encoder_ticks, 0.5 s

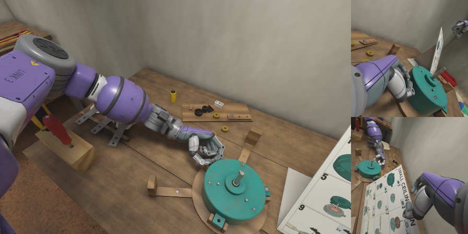R joints 101 75 -43 99 108 -88 -26, 463 -332 322, 0 0 -100, 61 79 0, 16, tips 17 25 106, 17 69 108, 6 44 74, -10 40 66. L joints 106 52 -125 94 17 38 119, 412 71 53, -51 -78 -36, -84 54 3, 0, tips 17 -35 106, 18 -57 107, 6 -44 68, -10 -41 60. Torso joints 411. Base. Head 32 47. Camera 160 43 492, 58 36 -73, 53 -85 0
3198,2900,1563,3170,3277,1043,1756,16,17,25,106,17,69,108,6,44,74,-10,40,66,3254,2639,623,3120,2244,2484,3406,0,17,-35,106,18,-57,107,6,-44,68,-10,-41,60,411,0,0,2048,2415,2582

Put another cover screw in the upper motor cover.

3198,2900,1563,3170,3277,1042,1756,16,17,25,106,17,69,108,6,43,74,-10,40,66,3248,2636,625,3114,2245,2486,3402,6,18,-31,107,19,-61,107,6,-44,67,-10,-41,60,411,0,0,2048,2415,2582
